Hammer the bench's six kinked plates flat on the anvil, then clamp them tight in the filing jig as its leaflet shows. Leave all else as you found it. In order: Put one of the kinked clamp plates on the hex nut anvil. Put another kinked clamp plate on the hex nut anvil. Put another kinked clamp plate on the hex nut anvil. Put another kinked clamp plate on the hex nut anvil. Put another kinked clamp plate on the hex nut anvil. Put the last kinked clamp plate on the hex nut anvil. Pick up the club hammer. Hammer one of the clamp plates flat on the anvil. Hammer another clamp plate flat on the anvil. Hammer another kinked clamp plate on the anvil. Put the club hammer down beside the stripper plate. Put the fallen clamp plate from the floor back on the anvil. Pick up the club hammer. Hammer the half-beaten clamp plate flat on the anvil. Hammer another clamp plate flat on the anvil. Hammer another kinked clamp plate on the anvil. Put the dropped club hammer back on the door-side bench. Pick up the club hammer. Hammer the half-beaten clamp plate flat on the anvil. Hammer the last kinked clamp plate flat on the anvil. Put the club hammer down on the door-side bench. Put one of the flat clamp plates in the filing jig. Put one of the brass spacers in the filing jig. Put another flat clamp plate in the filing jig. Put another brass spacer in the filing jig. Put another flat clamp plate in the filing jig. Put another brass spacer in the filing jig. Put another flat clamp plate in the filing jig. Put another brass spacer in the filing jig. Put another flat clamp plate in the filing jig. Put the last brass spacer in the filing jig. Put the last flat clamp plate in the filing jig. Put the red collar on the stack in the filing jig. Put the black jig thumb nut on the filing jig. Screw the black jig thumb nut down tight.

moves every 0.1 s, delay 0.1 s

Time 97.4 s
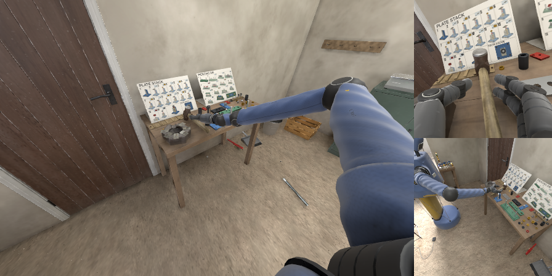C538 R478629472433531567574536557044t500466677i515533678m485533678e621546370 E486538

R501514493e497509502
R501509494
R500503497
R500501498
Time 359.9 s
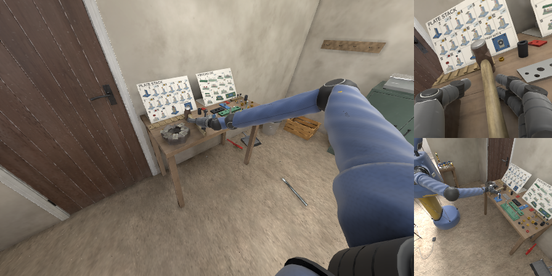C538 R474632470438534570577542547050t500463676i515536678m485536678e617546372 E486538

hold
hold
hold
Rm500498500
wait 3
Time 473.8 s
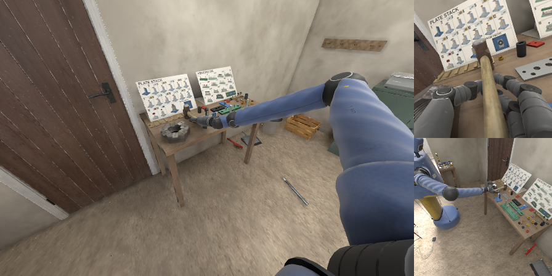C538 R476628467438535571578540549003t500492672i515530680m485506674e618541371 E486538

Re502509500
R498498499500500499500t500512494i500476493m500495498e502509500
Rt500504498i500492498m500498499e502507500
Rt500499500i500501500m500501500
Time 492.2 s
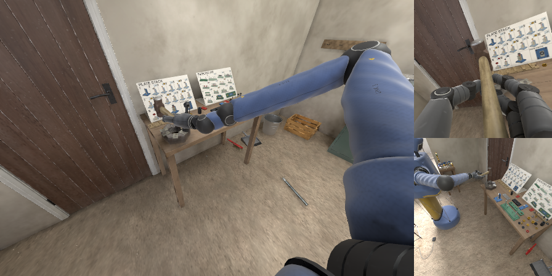C538 R452591408429527565570538561004t500490673i515527681m485505674e617520368 E486538

R498494500e506513501
Re505513502
Re506514502
Re506514502
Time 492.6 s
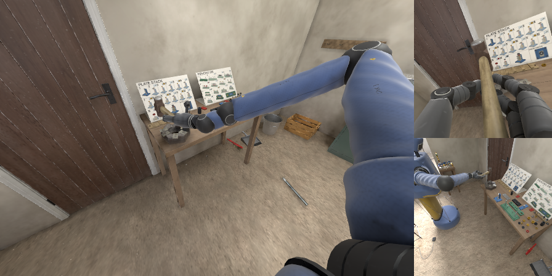C538 R452590408429527565570539560004t500490673i515527681m485505674e617520367 E486538

Re506515501
Re506515501
R497495498e506516502
R495497496503499506500e505523504
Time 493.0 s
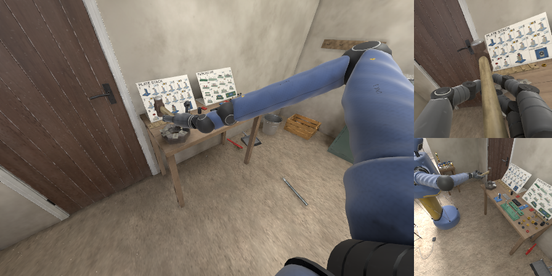C538 R452590408429527565570539560004t500490673i515527681m485505674e617519367 E486538

R495512492500500507500e505532507
R509568481494500499500e503546509
R520606474490500491500e500551510
R505529491499500499500
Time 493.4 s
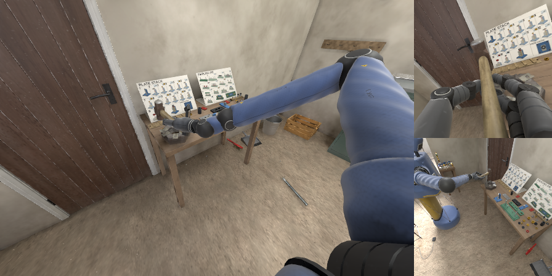C538 R454608404429534562570542557004t500490673i515527681m485505674e616531371 E486538

R481416515512500512500
R480405517513500512500t500517492i500467488m500492497
R491460502508499506500
R512560485496499495500
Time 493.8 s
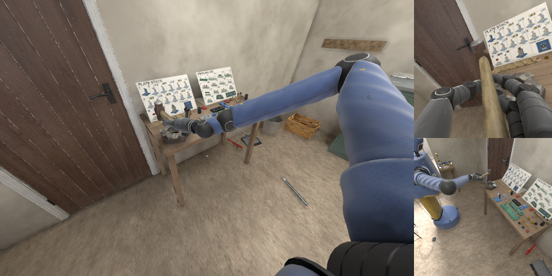C538 R450591407427525564568543560003t500490673i515528681m485504674e618527369 E486538

R522604478490500490500
R506528493499500499500
R481413515513500512500e499466496
R480404516512500511500e496452495
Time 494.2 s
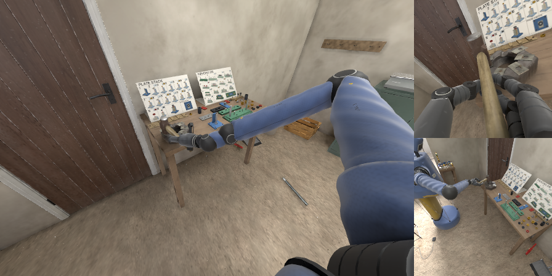C538 R454610403429534562570543557003t500490673i515528681m485505674e618532369 E486538

R488453502508500506500e500482498
R510551486497500496500
R523605478490500490500
R507527494499500499500
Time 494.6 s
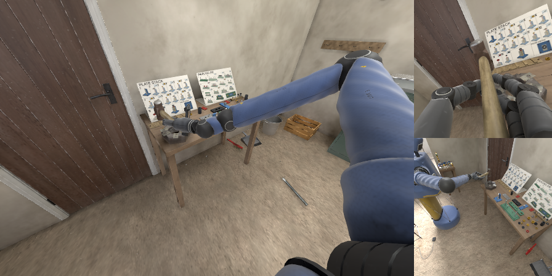C538 R454609404429534562570542557003t500490673i515528681m485504674e618534371 E486538

R481413515513500512500e504476495
R479404516513500511500t500518490i500465486m500492496e500464495
R487447503e504489498
R498491498504500503500e507513501
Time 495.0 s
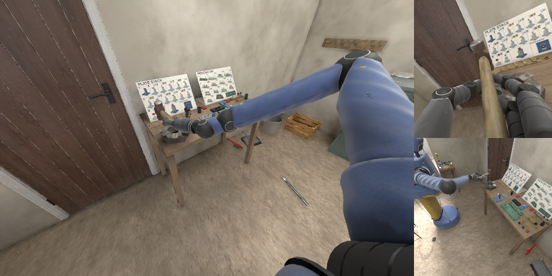C538 R450592407427525564568543560003t500490673i515528681m485503674e617524370 E486538

Re505513501
Re505513501
Re505512500
R496494497e505513502
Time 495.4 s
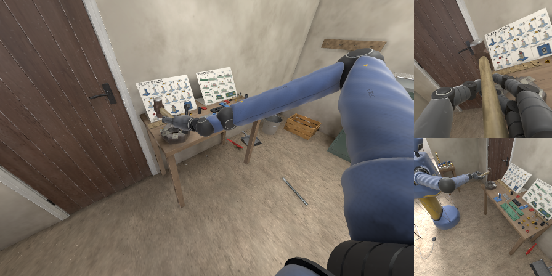C538 R450591407428525564568544559003t500490673i515528681m485503674e617523368 E486538

Re506513501
Re505514502
R500495501503500503500e508514501
R505497513e512514498
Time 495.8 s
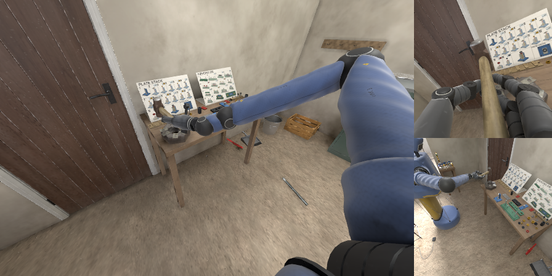C538 R450591407427525564568543559003t500490673i515528681m485503674e617523369 E486538

R511498527503501502500e516514496
R517501542502502501500e519513494
R521501551501503501500e517510494
R523503554500504500500e514509495
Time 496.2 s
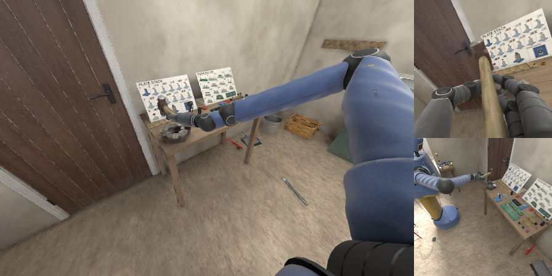C538 R456593421429527565569544557003t500490673i515528681m485503674e622524366 E486538

R523501553500504500500e511507496
R523501553501504499500e506507498
R523502554501504499500e503509500
R523502554501504500500e500510502
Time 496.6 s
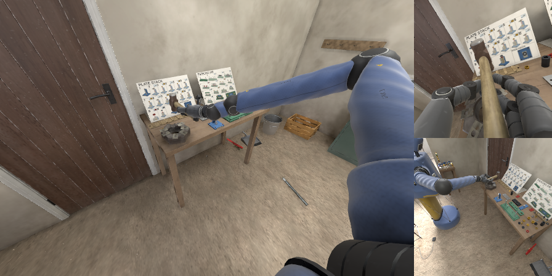C538 R467597447434534567574543551003t500490673i515528681m485503674e623523365 E486538

R522505552501504500500e500512503
R519519544502503500500e496520507
R514534532e494530510
R508546516504501502500e493535511
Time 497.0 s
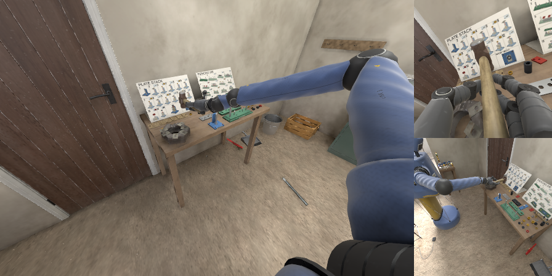C538 R475607466437539568577543547003t500490673i515528681m485503674e621527367 E486538

R503546505e494536510
R499540497e494535509
R498531496e495530507
R499522497e496524505
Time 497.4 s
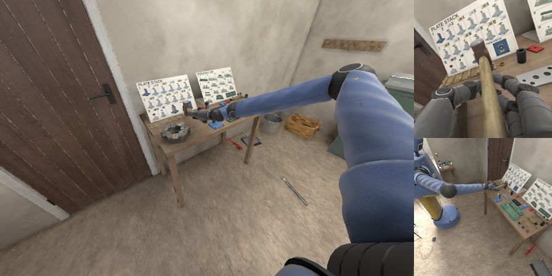C538 R476624468438539568578543546003t500490673i515528681m485503674e618537370 E486538

R499515498e497521504
R499504498e500516502
Re501512501
Re502509500
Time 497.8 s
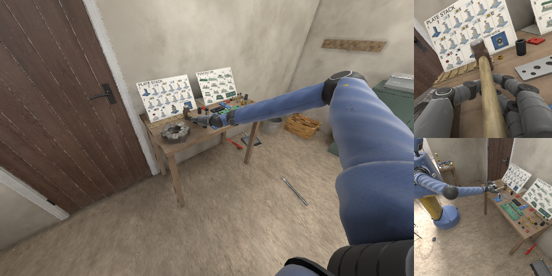C538 R476630468438537569577543547003t500490673i515528681m485503674e618540371 E486538

R499498498e502509500
Re502508500
Re499506501
Re499506501
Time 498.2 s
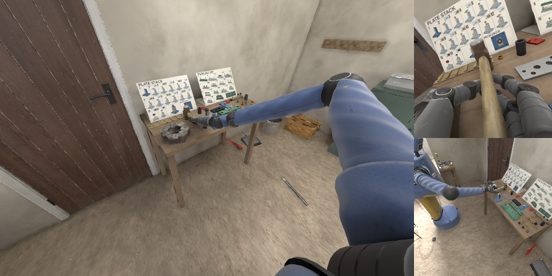C538 R476630468438537569577543547003t500490673i515528681m485503674e617541371 E486538

Re501505500
Re501505500
R500496498504500503500t500518490i500465487m500493497
hold
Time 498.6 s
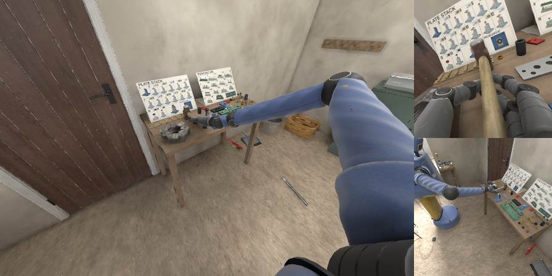C538 R476630468438536570577543547003t500490673i515528681m485503674e618541371 E486538

hold
hold
hold
R500496498504500503500
